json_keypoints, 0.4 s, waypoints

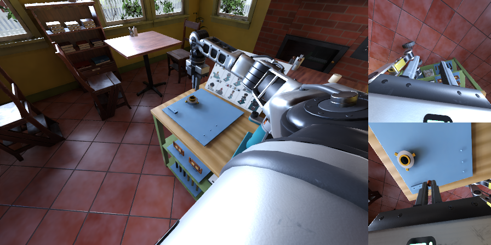R 500 -492 973, 0 0 -100, -99 12 0, 10. L 359 240 1003, 0 0 -100, 87 -50 -1, 52. Base. Head -42 47. Camera 99 -53 1343, 51 -46 -73, -67 -74 0
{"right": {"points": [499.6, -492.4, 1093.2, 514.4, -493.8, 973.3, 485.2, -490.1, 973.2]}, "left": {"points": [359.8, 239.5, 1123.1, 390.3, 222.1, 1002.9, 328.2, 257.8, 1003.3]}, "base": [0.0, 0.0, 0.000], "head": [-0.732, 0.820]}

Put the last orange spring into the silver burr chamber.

{"right": {"points": [493.1, -524.4, 1148.4, 502.4, -528.1, 1028.4, 483.3, -520.8, 1028.4]}, "left": {"points": [359.9, 239.5, 1123.1, 390.5, 222.1, 1002.9, 328.4, 257.8, 1003.3]}}
